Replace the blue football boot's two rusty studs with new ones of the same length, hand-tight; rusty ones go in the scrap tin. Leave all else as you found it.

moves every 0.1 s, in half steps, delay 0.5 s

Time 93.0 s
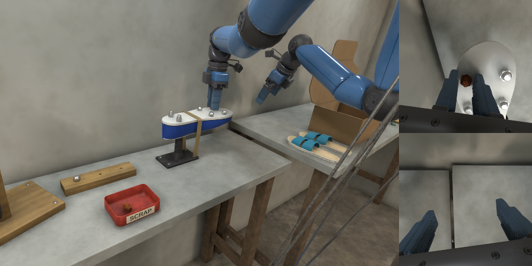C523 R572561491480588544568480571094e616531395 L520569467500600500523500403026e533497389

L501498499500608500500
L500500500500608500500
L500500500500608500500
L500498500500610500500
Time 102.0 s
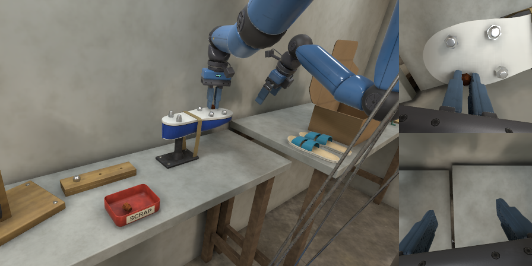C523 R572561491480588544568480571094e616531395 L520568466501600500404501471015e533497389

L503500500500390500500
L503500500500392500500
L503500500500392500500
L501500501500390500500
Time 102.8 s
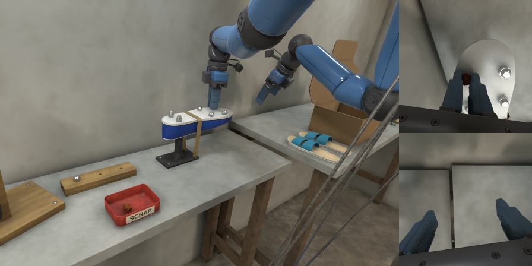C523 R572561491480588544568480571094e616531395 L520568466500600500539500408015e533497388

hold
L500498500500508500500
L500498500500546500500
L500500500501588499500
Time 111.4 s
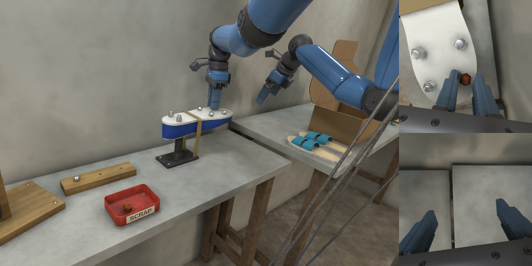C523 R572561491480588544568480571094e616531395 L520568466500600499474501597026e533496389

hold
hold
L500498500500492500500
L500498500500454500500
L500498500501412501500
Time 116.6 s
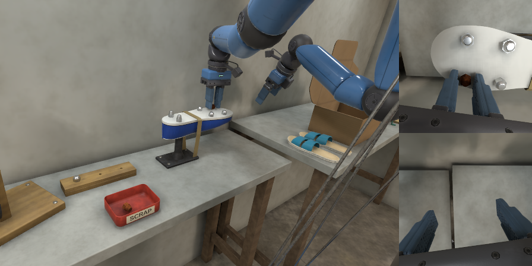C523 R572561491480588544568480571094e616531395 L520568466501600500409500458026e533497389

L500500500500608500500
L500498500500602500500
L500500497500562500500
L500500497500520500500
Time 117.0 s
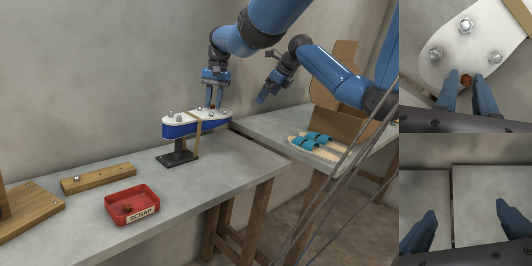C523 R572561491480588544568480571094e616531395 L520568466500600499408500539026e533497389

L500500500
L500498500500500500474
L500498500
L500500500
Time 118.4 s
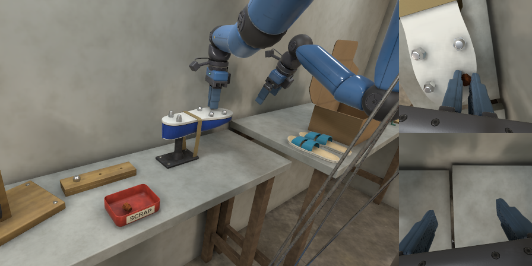C523 R572561491480588544568480571094e616531395 L520568466500600499474501597015e533497389

L501498499500392500500
L501498499500392500500
L500498500500392500500
L500496500500390500500
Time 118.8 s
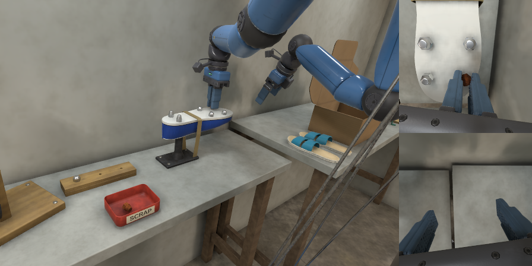C523 R572561491480588544568480571094e616531395 L520568466500600499443500582015e533497389

L501496499500392500500
L501496499500392500500
L501496499500390500500
L501496499500392500500
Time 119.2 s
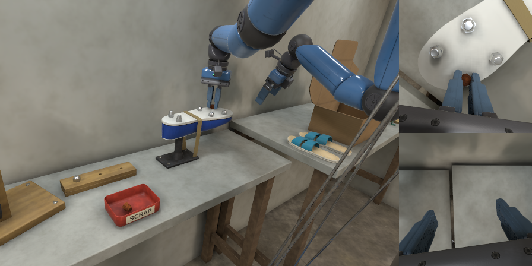C523 R572561491480588544568480571094e616531395 L520568466500600500401500514015e533497388

L500496500500392500500
L500496500500392500500
L500494500500392500500
L500494500500392500500
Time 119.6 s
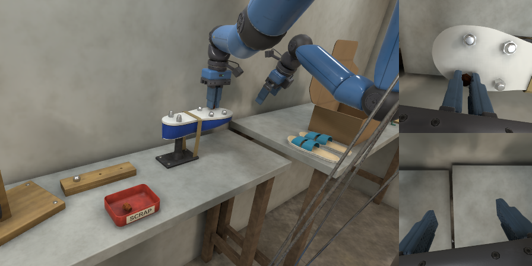C523 R572561491480588544568480571094e616531395 L520568466501600500423500436015e533497388

L500494500500392500500
L500494500501392501500
L500494500501390501500
L500494500500398500500
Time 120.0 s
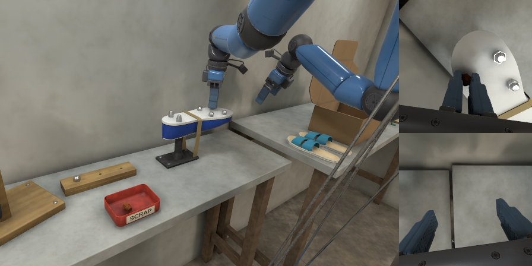C523 R572561491480588544568480571094e616531395 L520568466500600500496500400015e533497388

L500494500500438500500
L500494500500478500500
hold
hold
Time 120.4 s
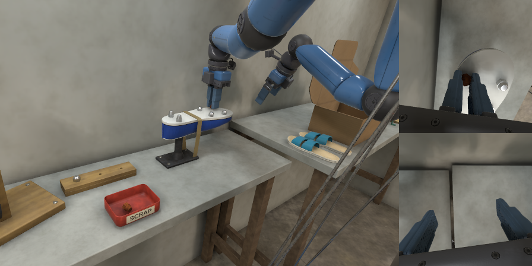C523 R572561491480588544568480571094e616531395 L520568466500600500571500429015e533498388

hold
hold
L501500499
hold
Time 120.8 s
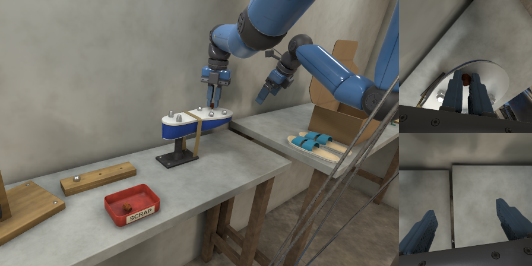C523 R572561491480588544568480571094e616531395 L520567467500600501596500472015e533497388

L501500499
hold
hold
L501480499
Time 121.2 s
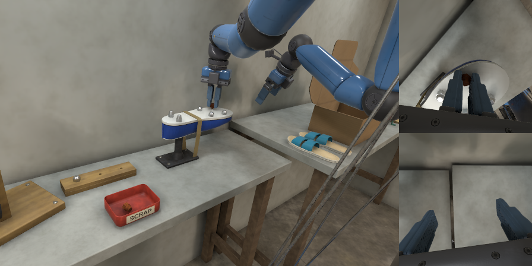C523 R572561491480588544568480571094e616531395 L520567467500600500596500472015e533497388

L499460493501500501500
L492458472503496506500
L486464446506490509500
L481486424507486510500
L475508409508484511500
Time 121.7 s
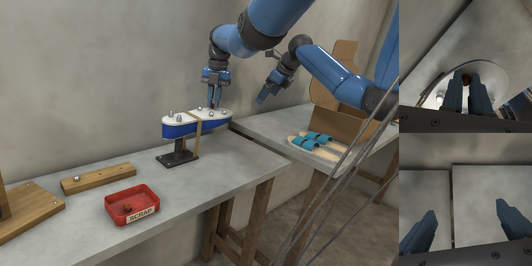C523 R572561491480588544568480571094e616531395 L520567466500600500596500472015e533497388

L471520402510482513500
L471524402511482514500
L474524405513484513500
L471524405513484513500
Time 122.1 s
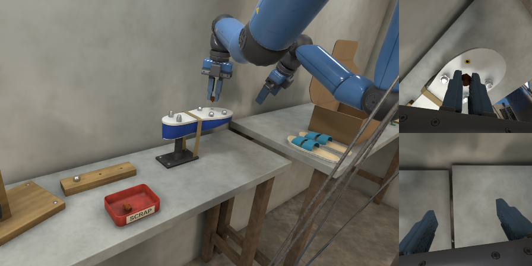C523 R572561491480588544568480571094e616531395 L519559460496600503597505475015e534507380

L467522406513482513500
L465522408514482511500
L459524411515482513500
L454524413515482513500
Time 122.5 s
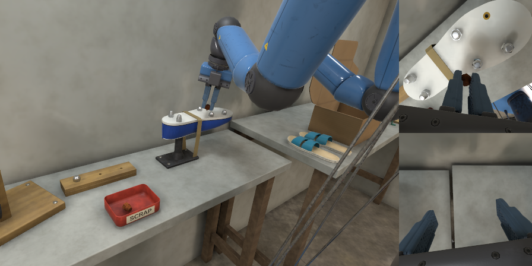C523 R572561491480588544568480571094e616531395 L513562440486598510598515488015e537522357

L448524416518480513500
L445524419518482513500
L440524422520482511500
L435524426521482513500
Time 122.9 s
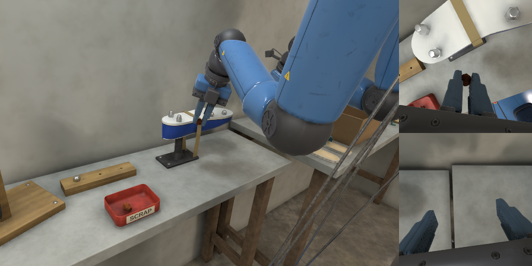C523 R572561491480588544568480571094e616531395 L506567419475595518597525503015e541530333

L434524427521482513500
L433524429523482511500
L434528433521484510500
L441532443518486510500
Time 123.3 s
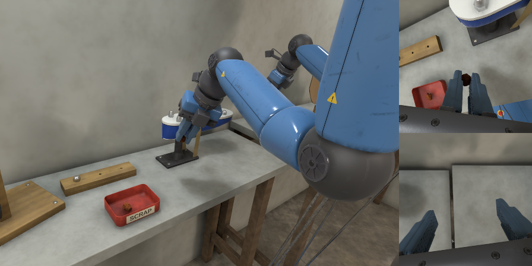C523 R572561491480588544568480571094e616531395 L495572400463589526593532521015e548531311

R500500500 L459534462513490507500
L480534480506494503500
L493522493
L497508500
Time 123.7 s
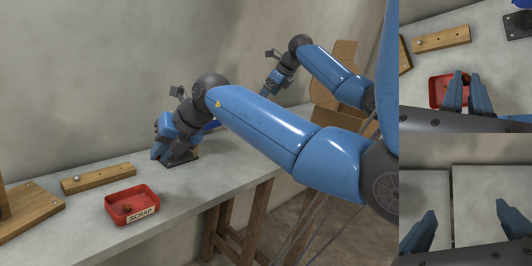C523 R572561491480588544568480571094e616531395 L481578383452580535586534539015e559529300

hold
hold
hold
hold
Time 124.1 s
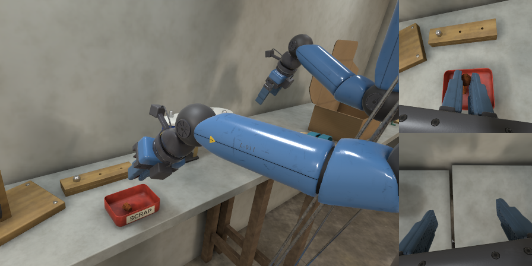C523 R572561491480588544568480571094e616531395 L472585374445574539580534549015e565528302

hold
L499498501
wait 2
L500518500
L500538500
L501548499
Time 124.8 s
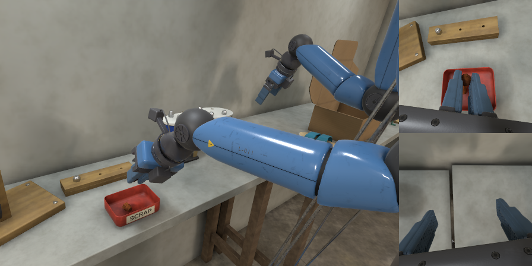C523 R572561491480588544568480571094e616531395 L471586374445574538580534549015e565528302

L501550499501500499500
L500542500
L500528500500500500512
L501514499
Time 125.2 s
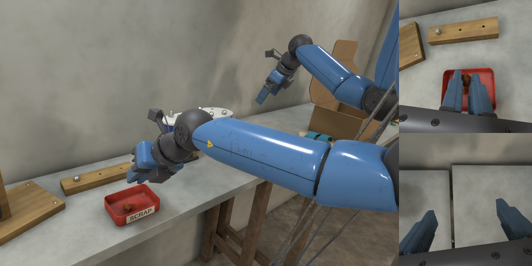C523 R572561491480588544568480571094e616531395 L471587374445574538580534549015e564528302

hold
hold
hold
hold
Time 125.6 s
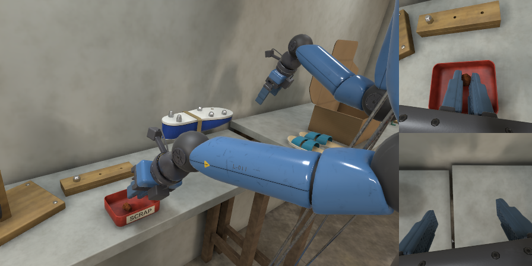C523 R572561491480588544568480571094e616531395 L471598374446574539581533549015e563529304

hold
hold
hold
L500478500
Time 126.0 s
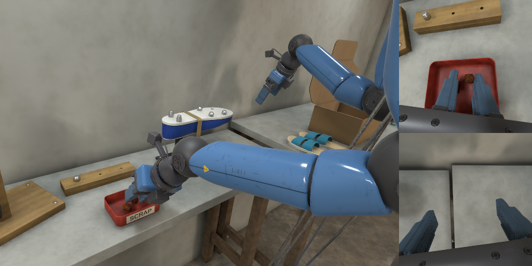C523 R572561491480588544568480571094e616531395 L471599374445574539580533549027e562529304

L496458501497502500500
L486452506490510499500
L476456510482518498506
L469470511477522500500
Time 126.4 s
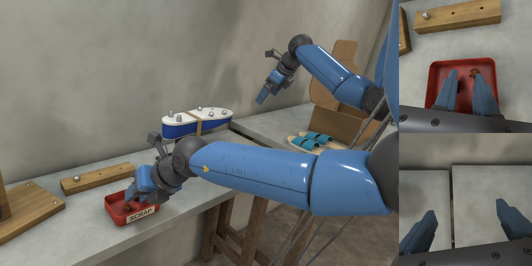C523 R572561491480588544568480571094e616531395 L471599374446574539581533549027e562529304

L467488513476524498500
L466500511476524496500
L467504510476524496500
L469504511477526494500
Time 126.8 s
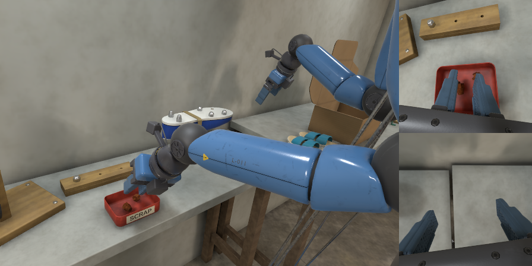C523 R572561491480588544568480571094e616531395 L470592374447576538582535545027e562529304

L469504511477526494500
L469504511479526496500
L469506511480528494500
L469506511480528494500
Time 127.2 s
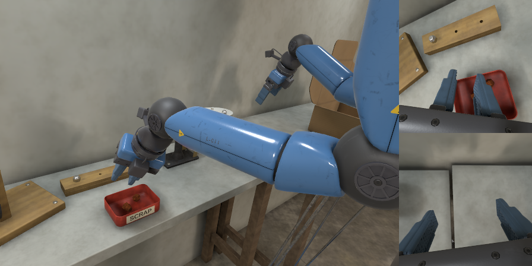C523 R572561491480588544568480571094e616531395 L463589377455583533589539523033e554531311

L469504511480528494500
L467504510482528493500
L467504510483528491500
L469504511483528491500
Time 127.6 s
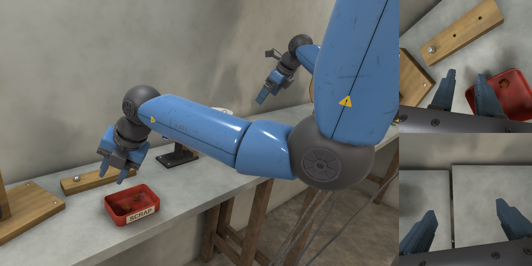C523 R572561491480588544568480571094e616531395 L456590379464590526593538498033e543531319

L469504511483528491500
L469504511485530490500
L469504511486530489500
L469504511486530489500
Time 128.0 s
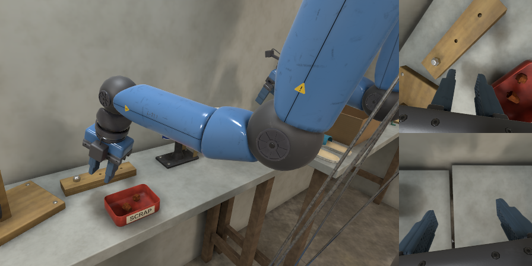C523 R572561491480588544568480571094e616531395 L449591382474595519591530472033e531530327

L470502510487528490500
L470502510490528490500
L473502510490526490500
L479500507492518491500
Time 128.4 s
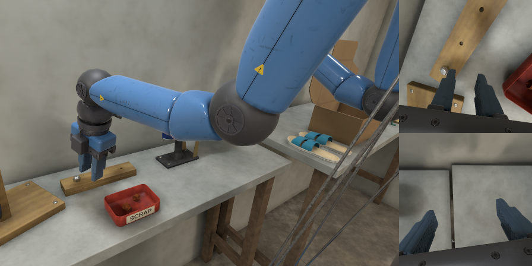C523 R572561491480588544568480571094e616531395 L442592384485598511584519449033e518526335

L487500504496512493500
hold
L500498500500502500500
hold
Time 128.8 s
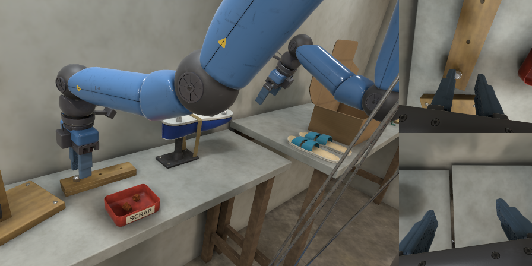C523 R572561491480588544568480571094e616531395 L435593386495600504571506430033e504518343

hold
L500514500
L500528500
L500530500
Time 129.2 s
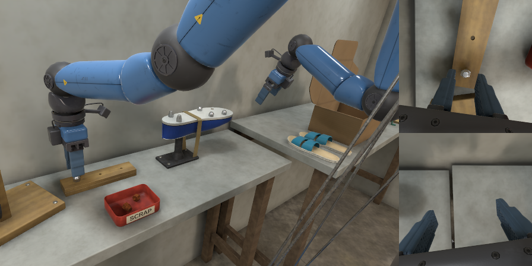C523 R572561491480588544568480571094e616531395 L431594387501600500564500423033e497512347

L499524501
L500514500
hold
L500500500500502500500
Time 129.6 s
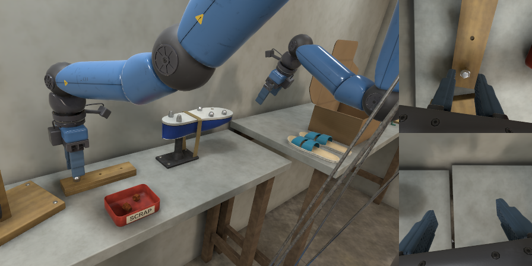C523 R572561491480588544568480571094e616531395 L432595387500600500563500423033e496512348

L500498500500502500467
hold
L500500500
hold
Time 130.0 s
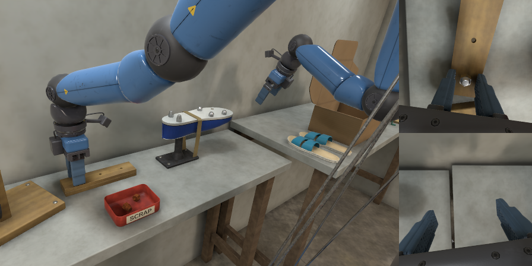C523 R572561491480588544568480571094e616531395 L431600387500600500563500423033e494509349

hold
hold
hold
hold
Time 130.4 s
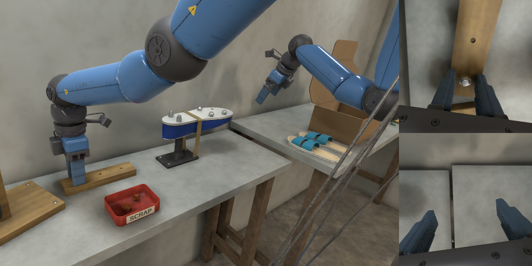C523 R572561491480588544568480571094e616531395 L432600387500600500563500422033e494509349

L501478501
L504454504500498500500
L521436516500496500500
L539426531500494500500
L553428546500490500500
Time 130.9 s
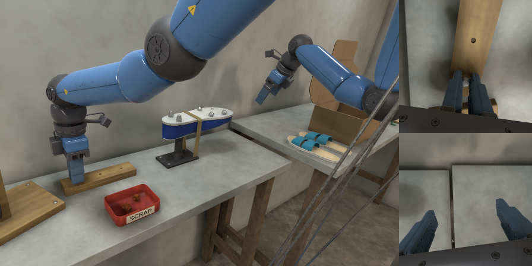C523 R572561491480588544568480571094e616531395 L431600387500600500563500422015e494509349

L563434556499488499500
L568438560499488499500
L568438560500488500500
L569440558500488500500
